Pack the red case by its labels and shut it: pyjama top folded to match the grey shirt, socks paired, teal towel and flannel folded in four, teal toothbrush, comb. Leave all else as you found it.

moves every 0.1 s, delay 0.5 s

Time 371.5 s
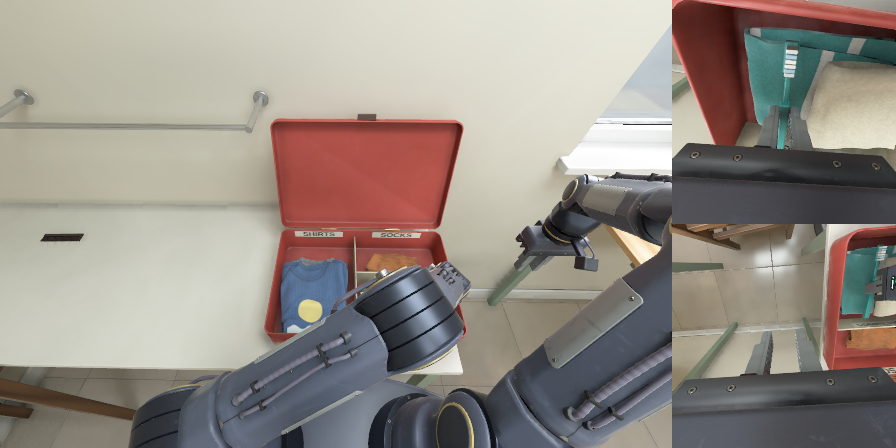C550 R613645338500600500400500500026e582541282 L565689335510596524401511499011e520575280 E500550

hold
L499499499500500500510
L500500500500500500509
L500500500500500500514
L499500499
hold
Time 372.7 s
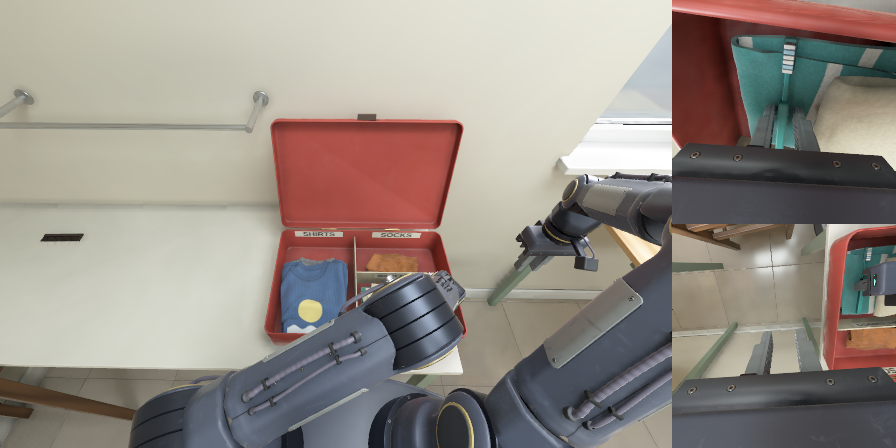C550 R613645338500600500400500500026e582541281 L565697335510596524401510499025e523582282 E500550

L498488500
L497482500
L496477500499500501500e495487495
L495476500
L494474501498500501500
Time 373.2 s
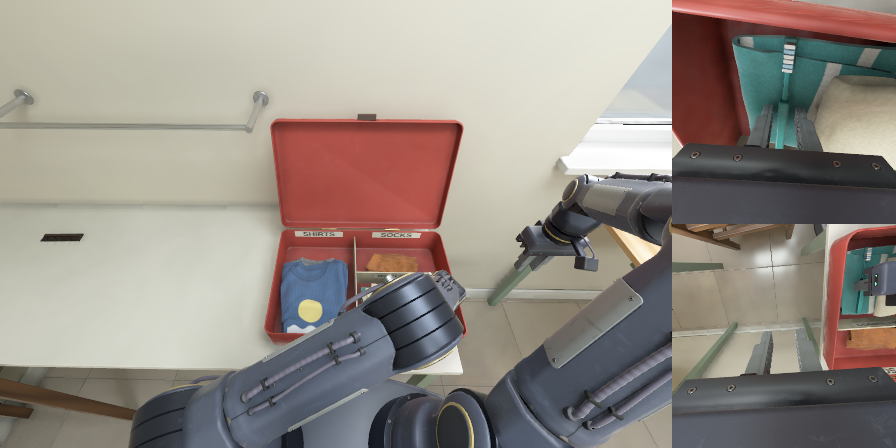C550 R613645338500600500400500500026e582541281 L565696335510596524401511500025e523582282 E500550

L493473501497500501503
L491473501497500502500
L490474501498500502500
L488479502498499501500
L486484503497498501500
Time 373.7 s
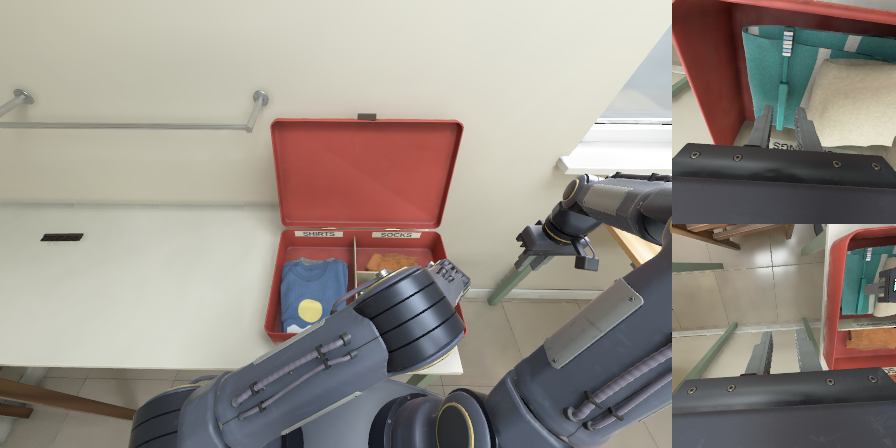C550 R613644338500600500400500500026e582541281 L563685335509597523400510499025e520575280 E500550

L483487503497496501500
L480489503498493500504
L476491503498491500500
L472491504498491500500
L467491505498491500500
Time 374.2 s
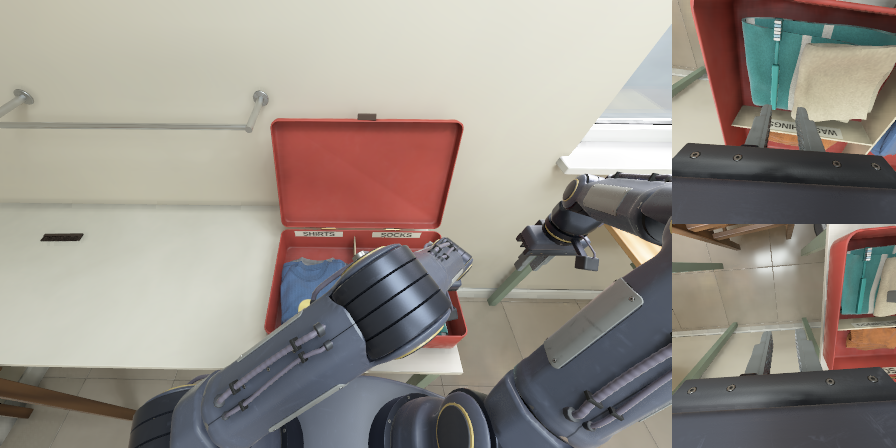C550 R613644338500600500400500500026e582541281 L558673337507598518400507498028e514566281 E500550

L463491506498491500504
L460492506498490500500
L456492506498490501500
L453493506498490501500
L451493507498490500504
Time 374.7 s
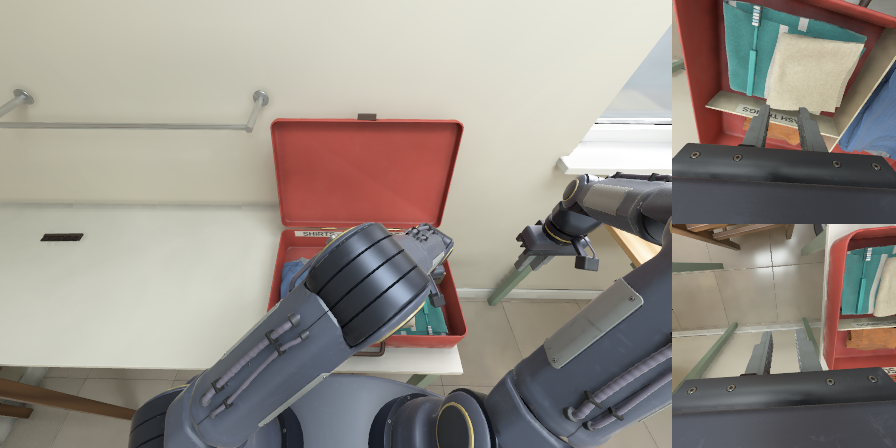C550 R613644338500600500400500500026e582541281 L546667339504599515401507484032e508560282 E500550

L449494507497489500500
L447495507497489500500
L447496506497489500500
L449497506498489500504
L450498506498489501500e482495509
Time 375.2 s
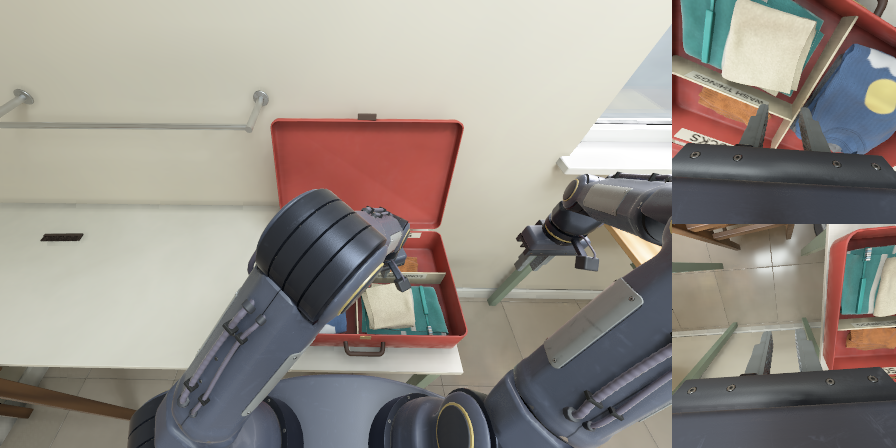C550 R613644338500600500400500500026e583541281 L524663343502599511406505466040e497552285 E500550

L451498507498488501500e483497509
L452499507498487500500e482497510
L453500505499487500503
L453499505500487500500
L454499506500487500500
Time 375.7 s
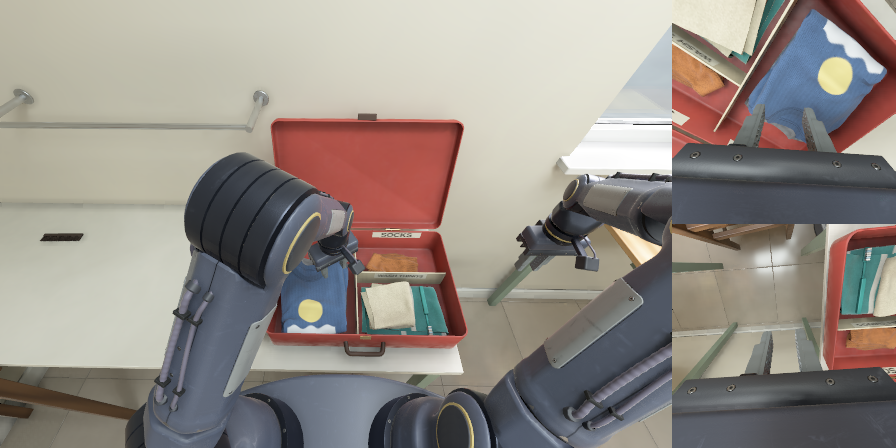C550 R613644338500600500400500500026e583541281 L496662346500600507415504447044e483546290 E500550

L454500506499487500500
L456500505499487500500
L455500505500487500500
L456500505500488500503
L457500505500488500500
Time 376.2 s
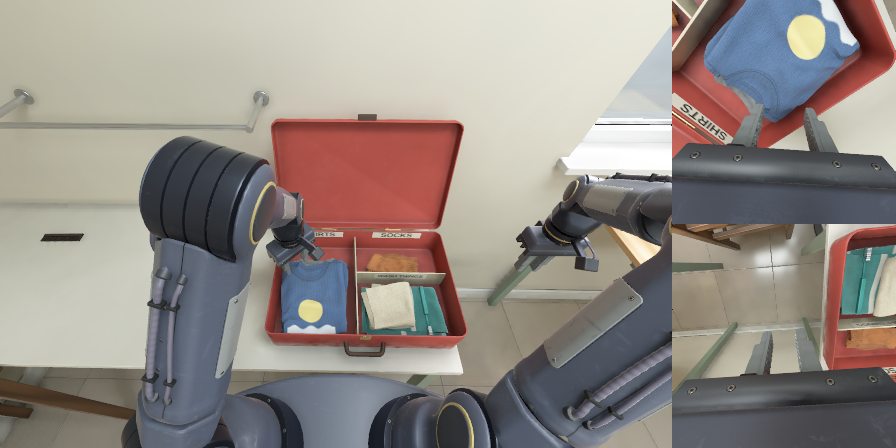C550 R614645338500600500400500500026e583541282 L471662350499600504430503429047e473544295 E500550

L458501505499488499504
L459501504499488499500
L460501504500488500500
L462501504500489500500
L463501504500490500500
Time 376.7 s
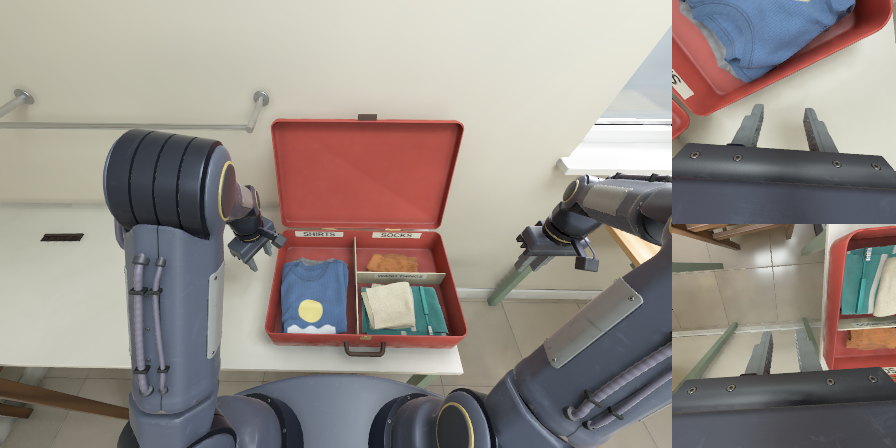C550 R614645338500600500400500500026e583541281 L447662353499600503449502414048e463545300 E500550

L464502504500490500503
L466503503500490500500
L468503503500491500500
L469502503500491500500e490511511
L470502503500492500500
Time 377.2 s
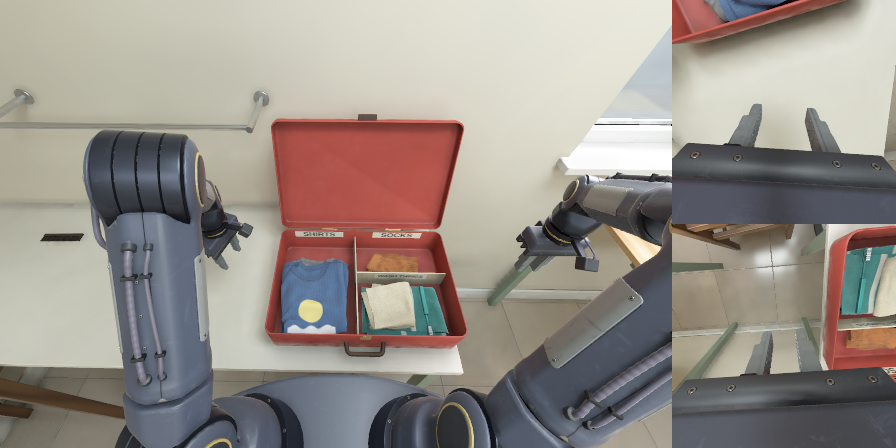C550 R614645338500600500400500500026e583541281 L426663356499600501469501405051e453548305 E500550

L473502502499493500500
L474503502499493500500
L476503502500493500503
L478502501500493500500
L481502501500494500500
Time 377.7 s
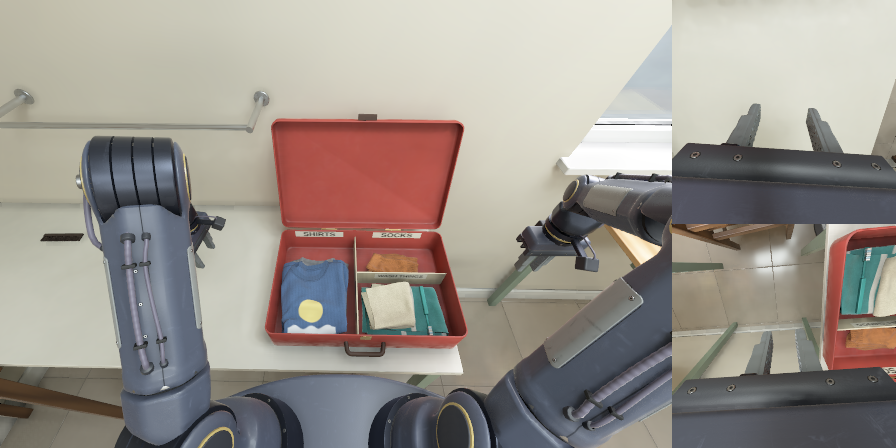C550 R614645338500600500400500500026e583541281 L408664358499600501486501401054e445553310 E500550

L488501501
L496500500500499500503
L500499499
hold
hold
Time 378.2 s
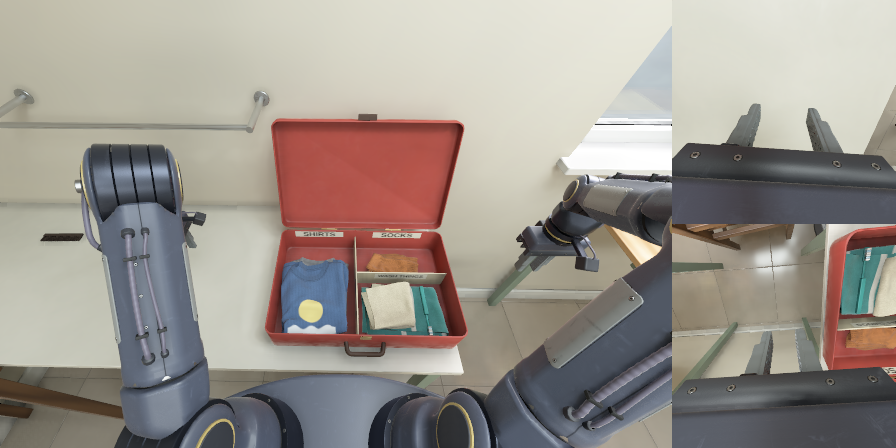C550 R614645338500600500400500500026e583541281 L395666359500600500499500400054e439558315 E500550

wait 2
B500502500
B501507500
B502515500
B504523500
B505530500
B505537500
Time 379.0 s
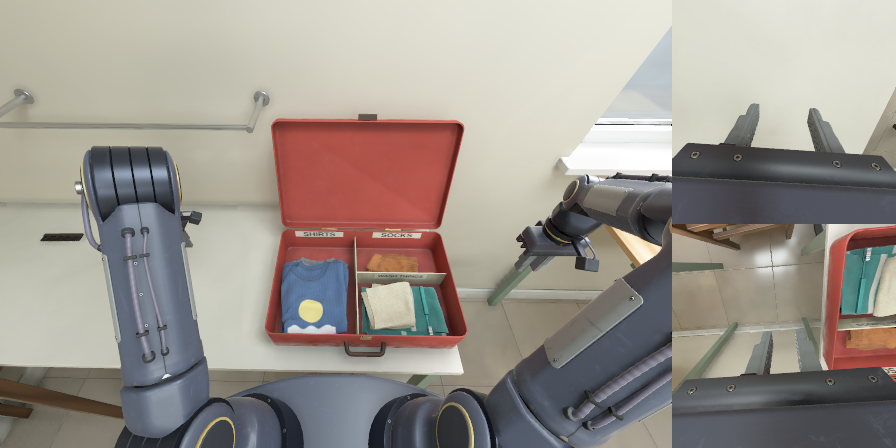C550 R614645338500600500400500500026e583541281 L394666359500600499501499400057e437559315 E500550

B506545499
B507550499
B508556500
B509562500
B510564500
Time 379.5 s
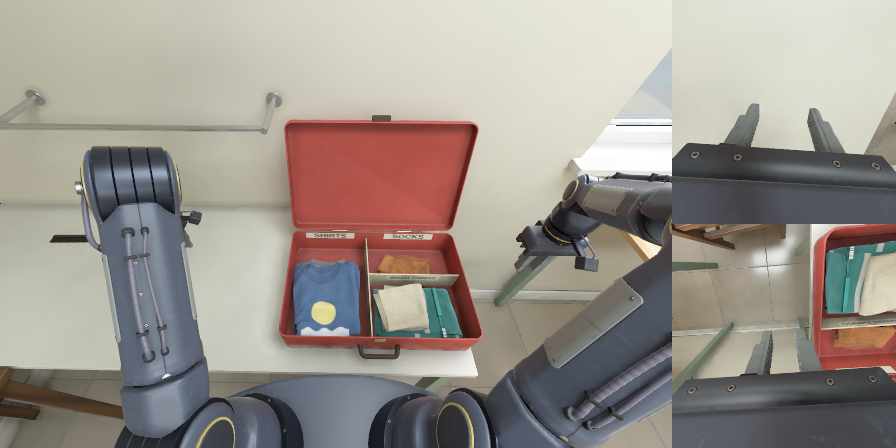C550 R613645338500600500400500500026e585541281 L393666359499600499501499400057e439559315 E500550

B510567500
B510570499
B511571499
B511570500
B510570500
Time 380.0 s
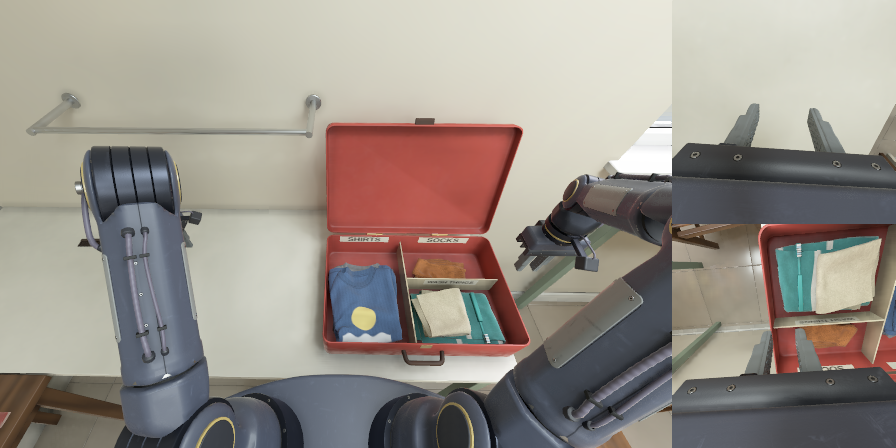C550 R614645338500600500400500500026e587541281 L393666359500600499501499400057e441559315 E500550

B510569499
B509565500
B509564500
B509557500
B509555499
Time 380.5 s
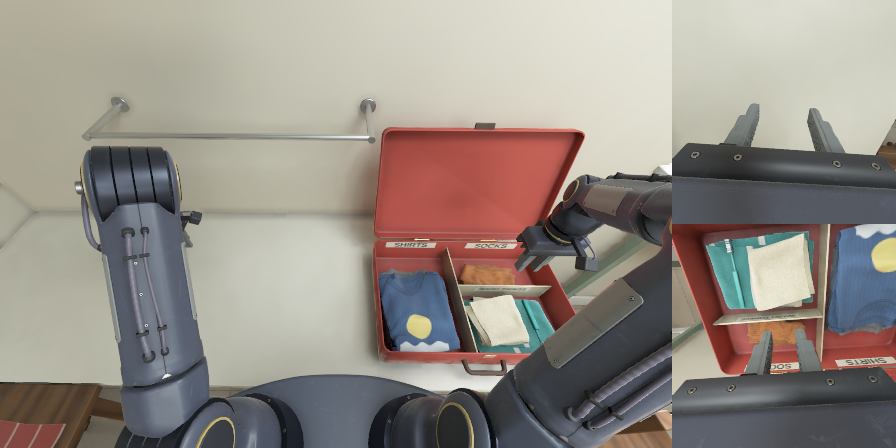C550 R614645338500600500400500500026e587541281 L393666359500600499501499400057e441559315 E500550

B507548500
B506542500
B505535500
B504527500
B503519500
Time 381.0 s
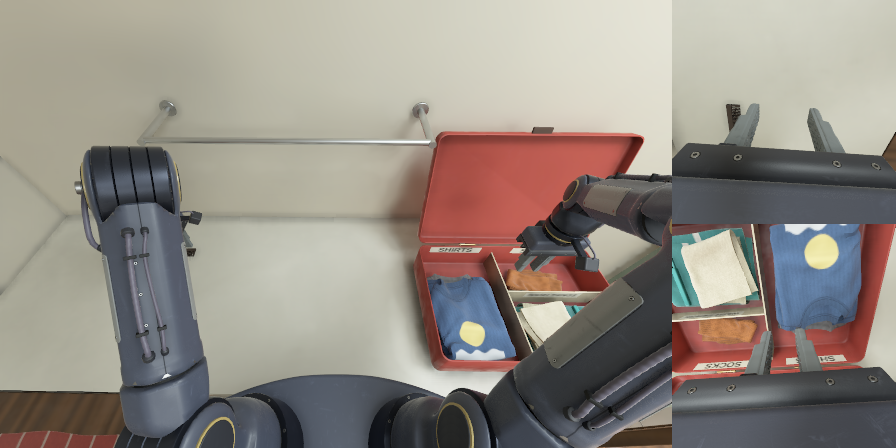C550 R614644338500600500400500500026e586541281 L394666359500600500501500400057e440559315 E500550

B501511500
hold
hold
hold
hold
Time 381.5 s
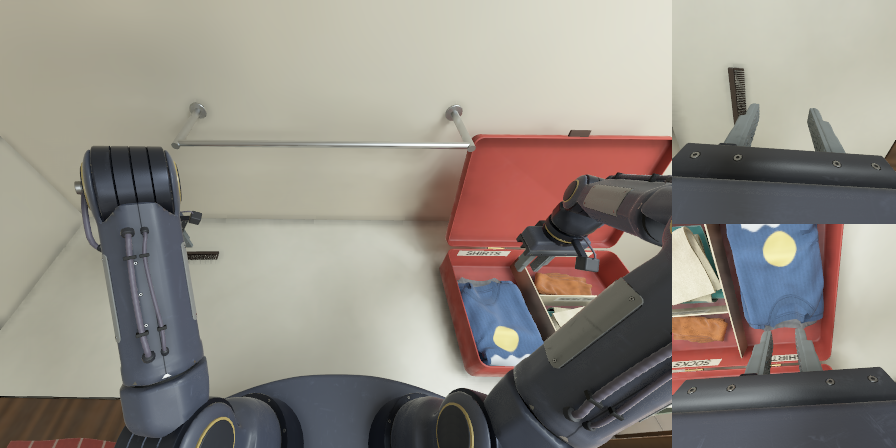C550 R614644338500600500400500500026e585541281 L394666359500600499501499400057e439559315 E500550

hold
hold
hold
L498504502
L496509506
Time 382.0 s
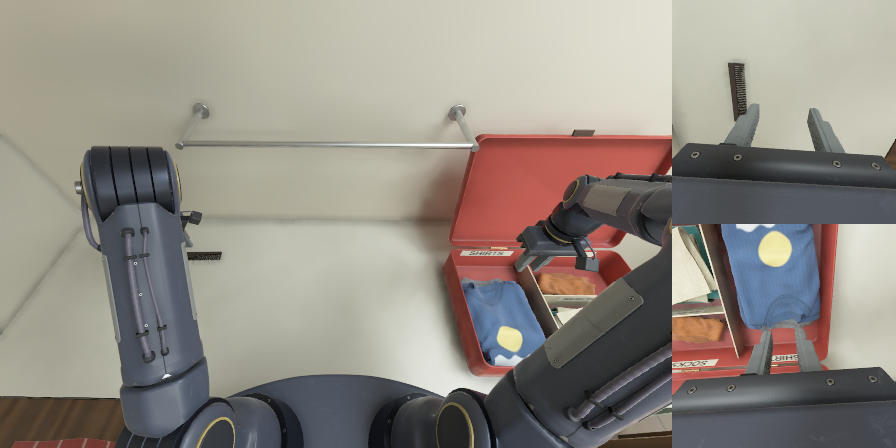C550 R614645338500600500400500500026e583541281 L394666359500600499501499400057e437559315 E500550

L494513508
L493515510
L492517511
L493518512501499500497
L493519514
L492520515
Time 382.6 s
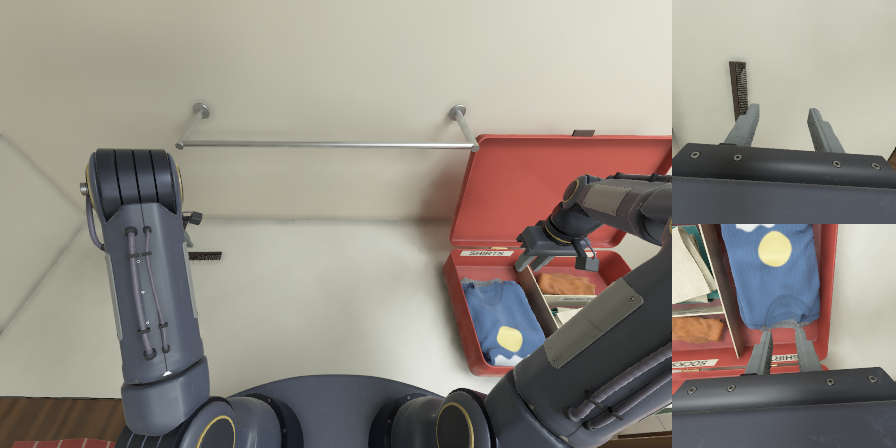C550 R614645338500600500400500500026e583541281 L392669361500600499501499400057e436561317 E500550

L492521516
L492521517
L492519518
L493519518
L494519518
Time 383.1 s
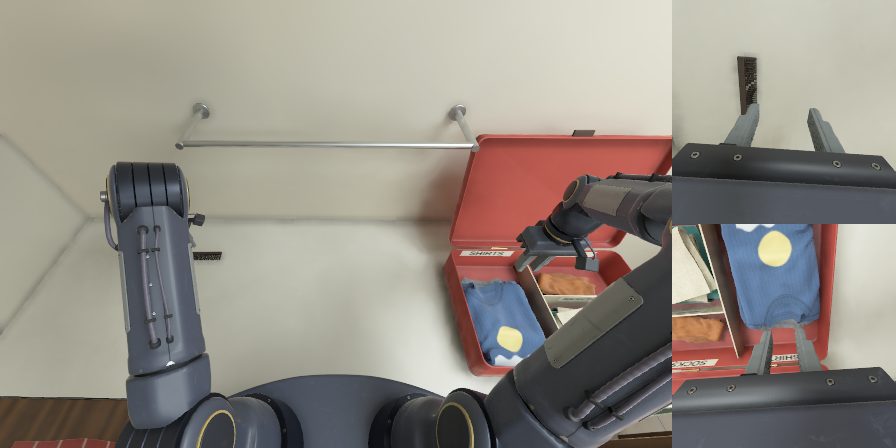C550 R614645338500600500400500500026e583541281 L388679368500600500502500400056e433571323 E500550

L495518515
L496516511
L497516507
L499515505
L499513502
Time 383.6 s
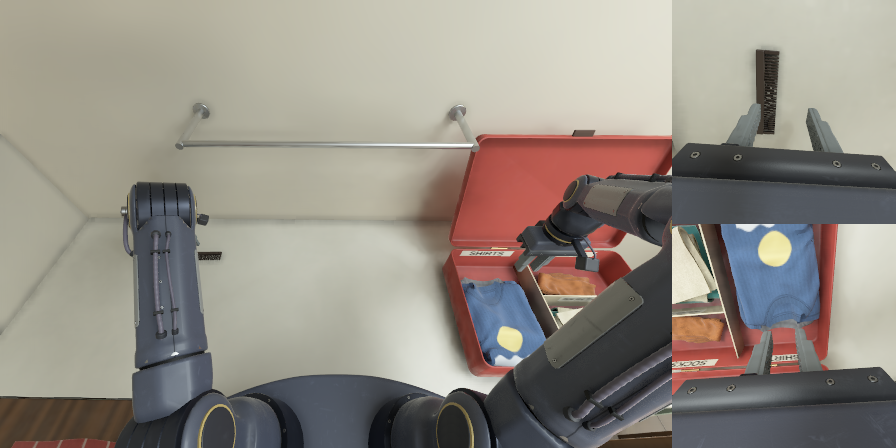C550 R614645338500600500400500500026e583541281 L384690378500600500502500400054e428586329 E500550

L500508501
hold
L500499499
hold
hold
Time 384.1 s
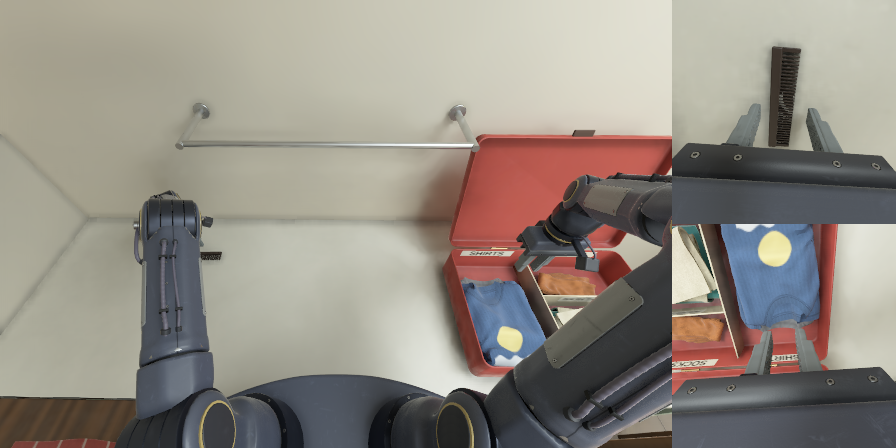C550 R614645338500600500400500500026e583541281 L383699383500600500502500400054e425598331 E500550

hold
hold
L499499499
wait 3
L500500499500500500492
L500502500
L500504501
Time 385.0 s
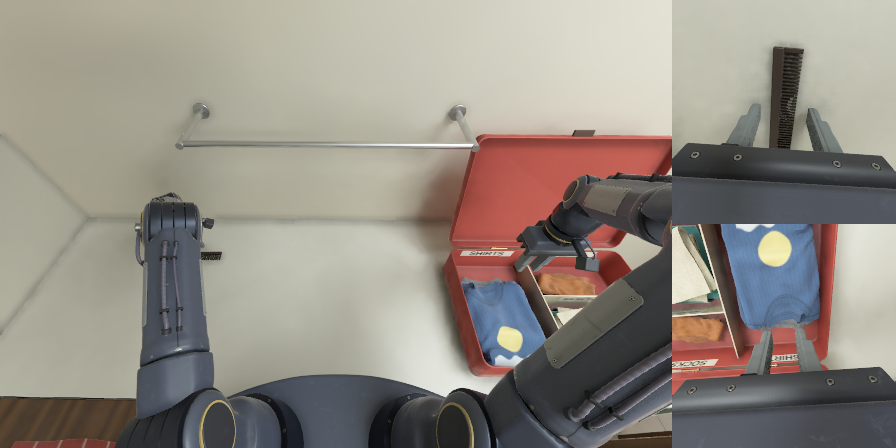C550 R614645338500600500400500500026e583541281 L382700383500600500502500400054e424600331 E500550

L500505500
L500504500
L501503499
L501502499
L501502499
L500501499
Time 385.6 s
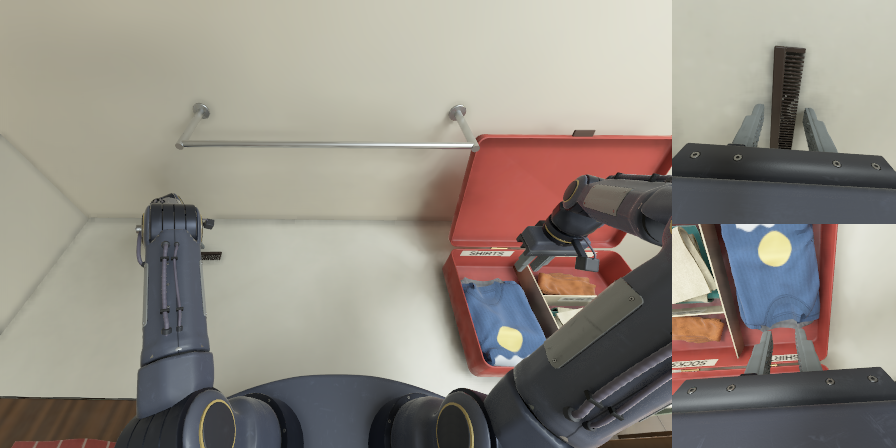C550 R614645338500600500400500500026e583541281 L382702384500600500502500400046e424602332 E500550

L500501499
L500501499
L500501499
hold
L500501499
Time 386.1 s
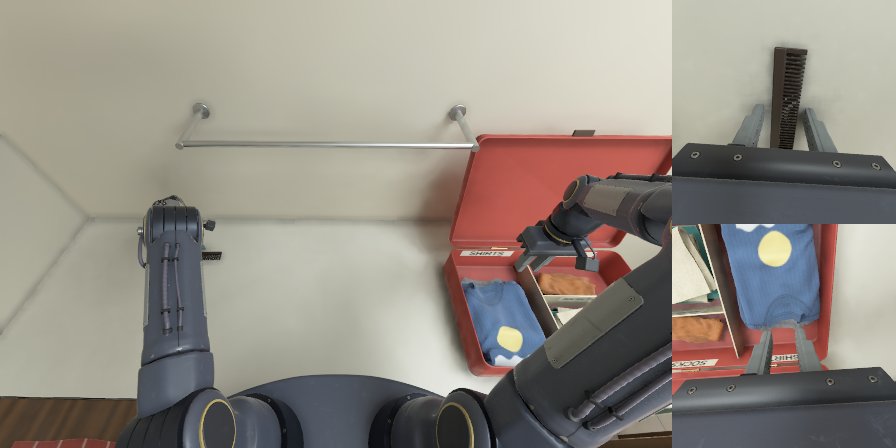C550 R614645338500600500400500500026e583541281 L382704384500600500502500400046e424603332 E500550

hold
L500499499
hold
hold
hold
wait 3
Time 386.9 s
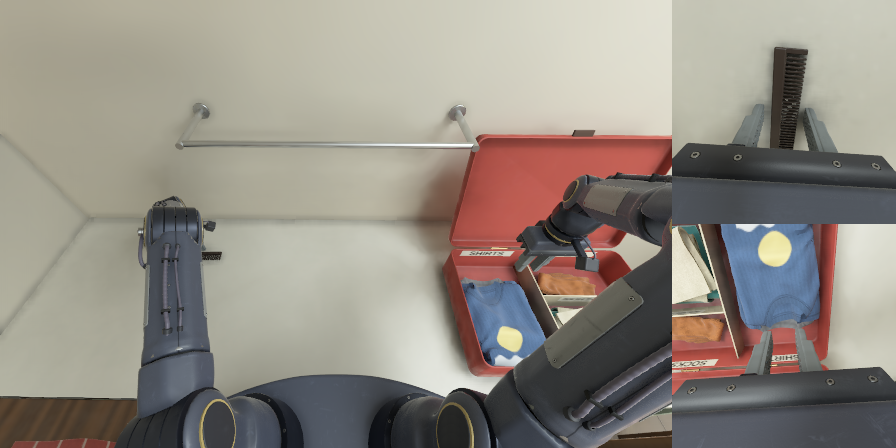C550 R614645338500600500400500500026e583541281 L382704384500600500502500400046e424604332 E500550

hold
L500498499
hold
L500499499
hold
L500500499500500500494
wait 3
L500499499500500500494
hold
L500499499500500500494
hold
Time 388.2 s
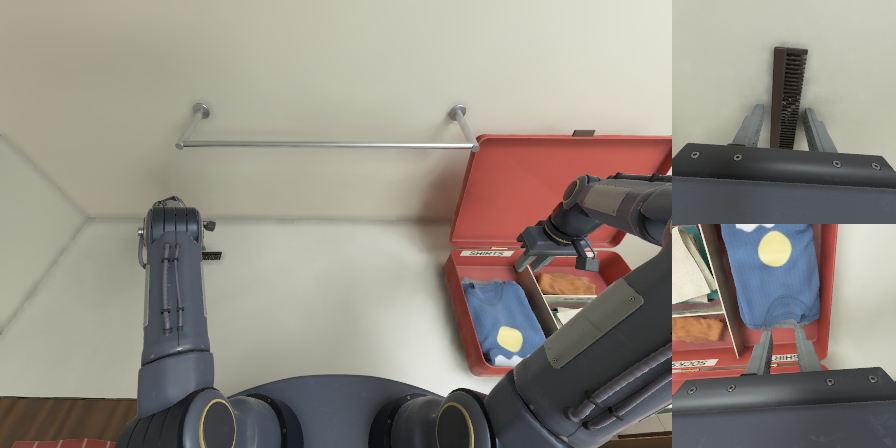C550 R614645338500600500400500500026e583541281 L382704384500600500502500400046e424604332 E500550

L500499499501500500494
hold
hold
hold
hold
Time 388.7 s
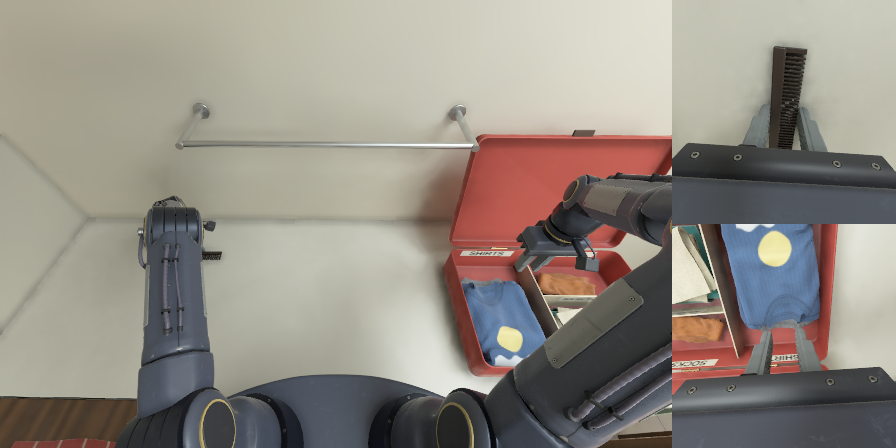C550 R614645338500600500400500500026e583541281 L382704384500600500502500400031e424604332 E500550

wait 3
L501491498500499499500
L502482496499500499500
L504477494499503500500
L506477491500507500500
L509476486500510500500
L512476481500511500500
